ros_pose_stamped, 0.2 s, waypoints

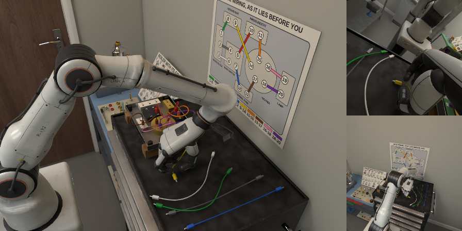R 516 -75 21, -3 1 -100, -98 18 4, 8, tips 25 46 155, 25 88 156, 9 61 105, -14 57 92, -30 56 84. Base. Camera 238 -651 740, 34 72 -60, 91 -42 0
pose: {position: {x: 0.5163, y: -0.0746, z: 0.0206}, orientation: {x: 0.640, y: -0.768, z: -0.015, w: 0.010}}
gripper: {position: 0.0079}
thumb: {thumb_x: 0.0246, thumb_y: 0.0455, thumb_z: 0.1546}
index: {index_x: 0.0252, index_y: 0.0881, index_z: 0.1564}
middle: {middle_x: 0.0088, middle_y: 0.0613, middle_z: 0.1048}
ring: {ring_x: -0.0139, ring_y: 0.0566, ring_z: 0.0917}
little: {little_x: -0.0303, little_y: 0.0555, little_z: 0.0842}
base: {forward: 0.0000, left: 0.0000, turn_left: 0.000}

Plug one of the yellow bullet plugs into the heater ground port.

pose: {position: {x: 0.5191, y: -0.0690, z: 0.0273}, orientation: {x: 0.640, y: -0.768, z: -0.015, w: 0.011}}
gripper: {position: 0.0078}
thumb: {thumb_x: 0.0247, thumb_y: 0.0455, thumb_z: 0.1547}
index: {index_x: 0.0251, index_y: 0.0878, index_z: 0.1563}
middle: {middle_x: 0.0089, middle_y: 0.0615, middle_z: 0.1047}
ring: {ring_x: -0.0139, ring_y: 0.0566, ring_z: 0.0930}
little: {little_x: -0.0298, little_y: 0.0554, little_z: 0.0838}
